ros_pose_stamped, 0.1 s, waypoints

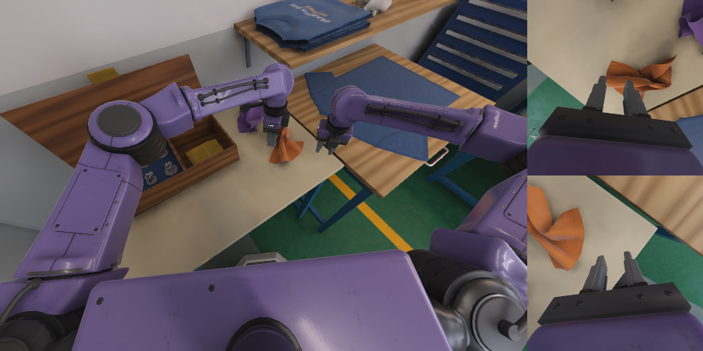R 491 -262 105, 11 -4 -99, -33 -94 0, 32. L 534 -80 131, 0 0 -100, 95 -32 0, 33. Base. Head -6 60. Camera 116 -7 608, 50 -5 -87, -10 -100 0
right_pose: {position: {x: 0.4906, y: -0.2623, z: 0.1050}, orientation: {x: 0.984, y: -0.169, z: 0.059, w: 0.010}}
right_gripper: {position: 0.0325}
left_pose: {position: {x: 0.5343, y: -0.0801, z: 0.1311}, orientation: {x: 0.812, y: 0.584, z: 0.001, w: 0.001}}
left_gripper: {position: 0.0327}
base: {forward: 0.0000, left: 0.0000, turn_left: 0.000}
head: {pan: -0.098, tilt: 1.050}

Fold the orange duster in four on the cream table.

right_pose: {position: {x: 0.4902, y: -0.2626, z: 0.1046}, orientation: {x: 0.984, y: -0.169, z: 0.059, w: 0.010}}
left_pose: {position: {x: 0.5424, y: -0.0807, z: 0.0687}, orientation: {x: 0.839, y: 0.545, z: 0.001, w: 0.001}}
head: {pan: -0.111, tilt: 1.047}
